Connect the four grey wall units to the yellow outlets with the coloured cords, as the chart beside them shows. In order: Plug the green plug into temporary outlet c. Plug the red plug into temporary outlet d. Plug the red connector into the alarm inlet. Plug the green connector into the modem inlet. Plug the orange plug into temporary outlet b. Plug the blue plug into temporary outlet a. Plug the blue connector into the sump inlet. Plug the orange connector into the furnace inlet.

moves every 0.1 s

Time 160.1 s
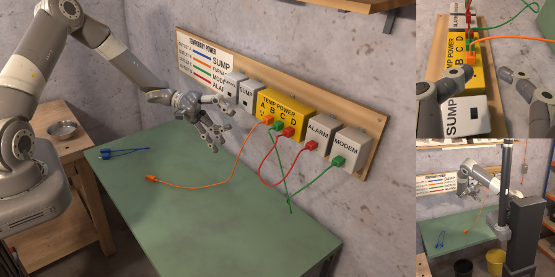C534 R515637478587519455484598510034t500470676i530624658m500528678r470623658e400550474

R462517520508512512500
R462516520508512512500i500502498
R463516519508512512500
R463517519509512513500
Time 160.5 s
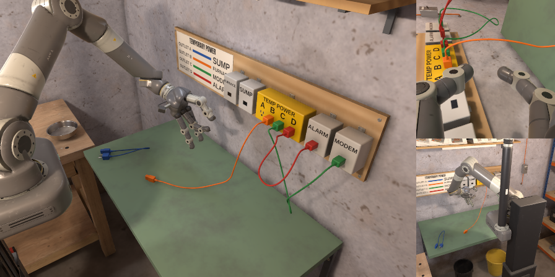C534 R498645486574539445470592525034t500470676i530622660m500528678r470624657e400548473

R464516519509512513500
R464516518509512513500
R463516519508512513500
R463516519508512512500
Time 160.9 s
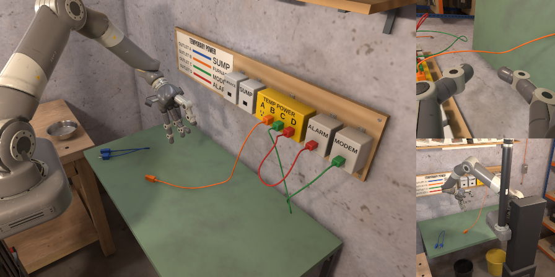C534 R481652494555558440460581542034t500470676i530622659m500528678r470625657e402548472

R463517519509512512500
R464517518509512513500
R464517517509512513500
R464517518509512513500
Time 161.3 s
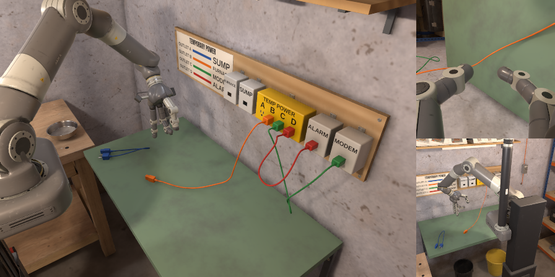C534 R464660502532574441455567559034t500470676i530622659m500528678r470625657e406549472

R464517518508512513500
R464517518508512513500
R464517518509512512500
R464517518509512512500
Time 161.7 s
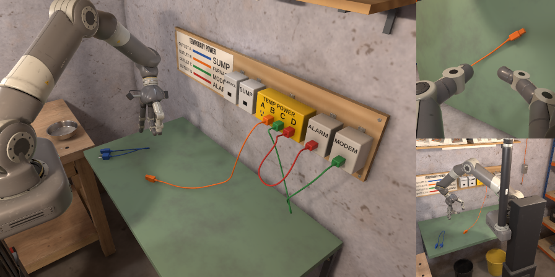C534 R447668510509584446456551573034t500470676i530622659m500528678r470625657e410552472

R464517517509512513500
R464518517509512513500
R464518517509512513500
R463517518509512513500
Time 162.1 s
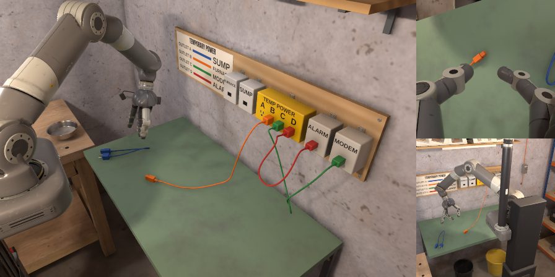C534 R431675517484589457462534586034t500470676i530622659m500528678r470625657e415554472

R463517517510512513500
R464518517510512513500
R464518517509512513500
R464518517509512512500
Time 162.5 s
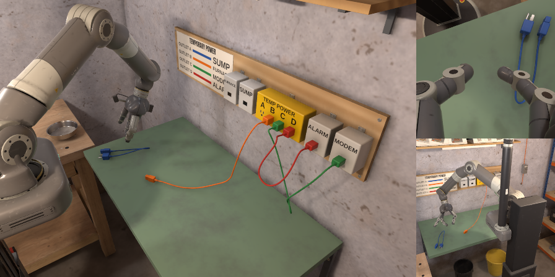C534 R414683525462588473472517595034t500470676i530622659m500528678r470625657e420557471

R463519517509512512500
R463520517510512513500
R464521517510512512500
R469525514508510510500
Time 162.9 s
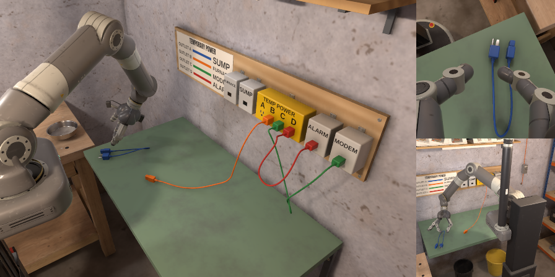C534 R397692532444582491487501599034t500470676i530622659m500528678r470625657e426562471

R474528510506508508500
R482526505
R491521502
R496512500
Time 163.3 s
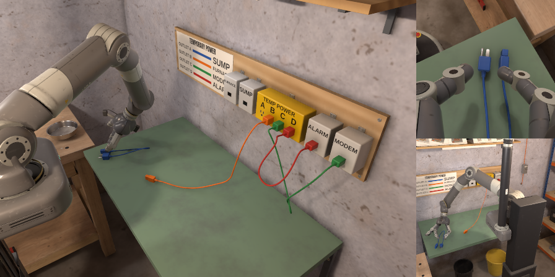C534 R390702534439579497492498600034t500470676i530622659m500528678r470625657e429571473

hold
hold
hold
R491503500501501500500
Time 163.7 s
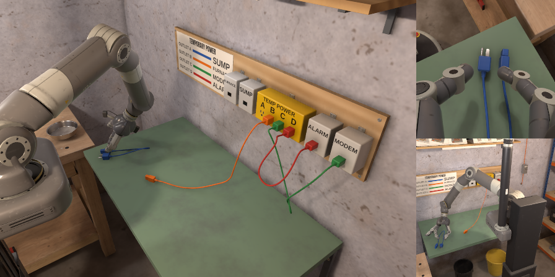C534 R390703535440580498492497600034t500470676i530622659m500528678r470625657e430572473

R480506499
R472507498500501501500
R470508499500502501500
R468509499501502500500
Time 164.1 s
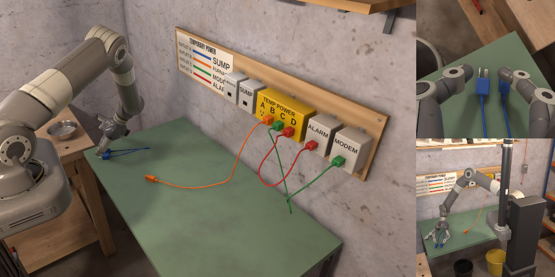C534 R377706534439579499494497600034t500470676i530622659m500528678r470625657e427573475

R469509498501502500500
R475514498
R482519499
R491520500501501500500
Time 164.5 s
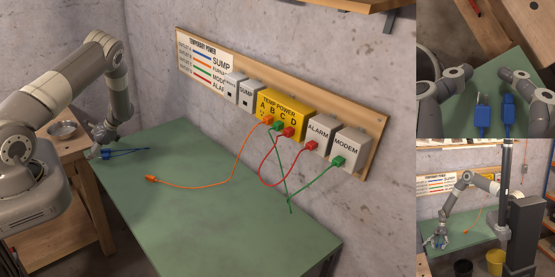C534 R367713534439579501496496600034t500470676i530622659m500528678r470625657e424577478

R498516500
R505509499
R510503500
R514500501
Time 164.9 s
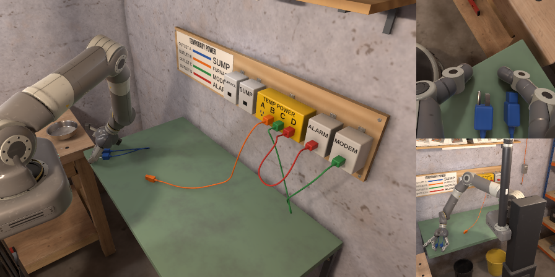C534 R369717533438579501496496600036t500469676i530622659m500528678r470625657e425581478

R518500501500500500500
R522500502
R526500503t500504499
R530501504t500507498
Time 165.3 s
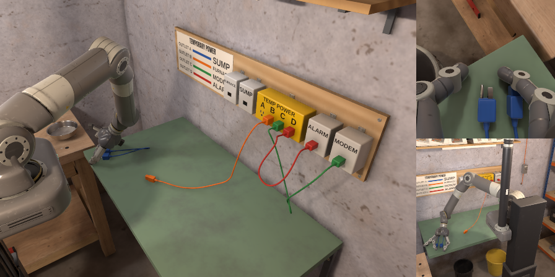C534 R372716533436577501498497600043t500462678i530622659m500528678r470625657e427582477

R534502505t500510497
R538502506t500513496
R533502504t500513496
R511502500t500507498
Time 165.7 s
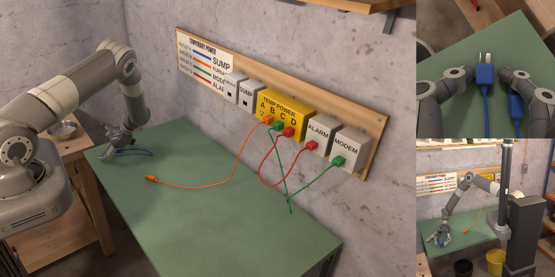C534 R384716534437578502498496600031t500473674i530622659m500528678r470625657e431582475

R505501500
Rt500501500
Rt500499501
Rt500498501
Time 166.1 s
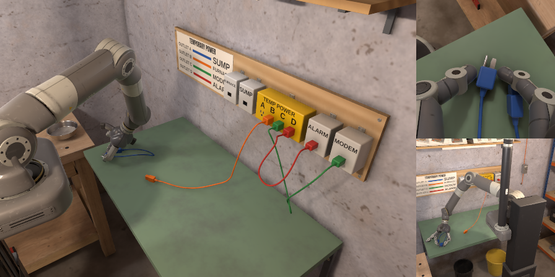C534 R385717534438579501497496600029t500475674i530622659m500528678r470625657e431582475

R500501500t500497502m500501501
R501501500t500496502
R503502500500504501500t500495502e503500498
R505502499500508503500t500494502e510501494
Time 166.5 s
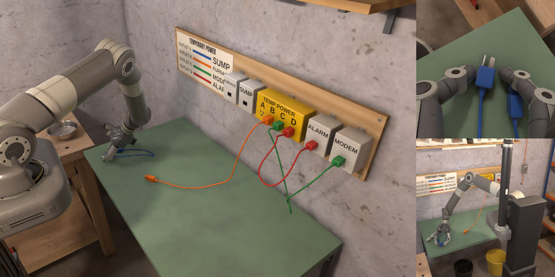C534 R385716535437578504500496600032t500474675i530622659m500529679r470625657e431582475

R506503498501510504500
R506503499501510504500t500494502
R505503499500508503500t500494501m500499499
R504503499500506501500t500494501
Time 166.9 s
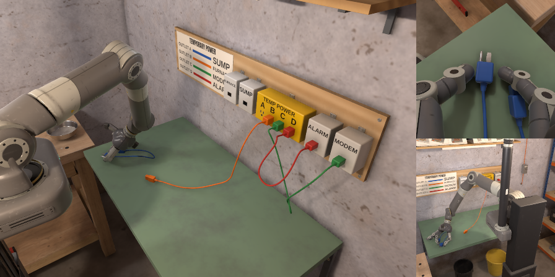C534 R387716535434574512514496599034t500471676i530622659m500528678r470625657e438583471

hold
R502503498500501500500t500495501
hold
hold
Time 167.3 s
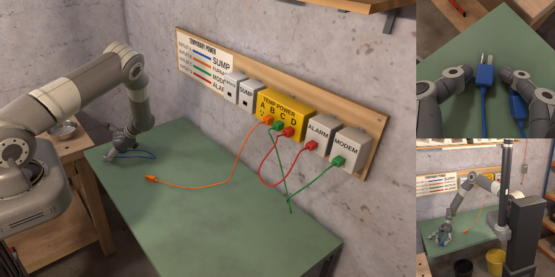C534 R387716535434574513516496599035t500470676i530622659m500528678r470625657e439583470

hold
hold
R504503499t500502501m500496500
R507503499t500504500
R507503499t500505500m500496500
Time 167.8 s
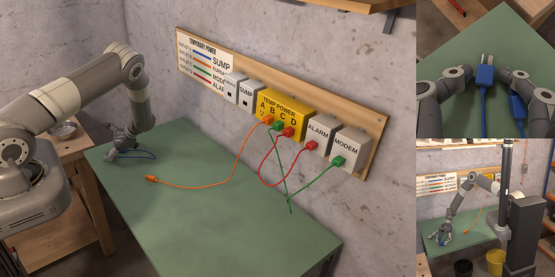C534 R388716535434574513516496599032t500470676i530622659m500526678r470625657e439583470

Rt500506499m500496500
Rt500506500m500496500
Rm500496500
Rt500505500m500496500
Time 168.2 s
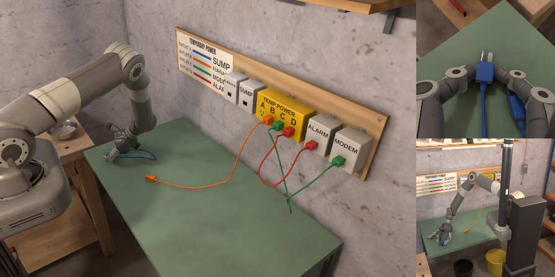C534 R389716534434574513516497599025t500474676i530622659m500522678r470625657e439583470

R501502501t500506499m500495500
R502496501t500502499m500499500
R503488500t500513495i500500499m500483493r500496503
R504475499t500522490i500497503m500467483r500493506
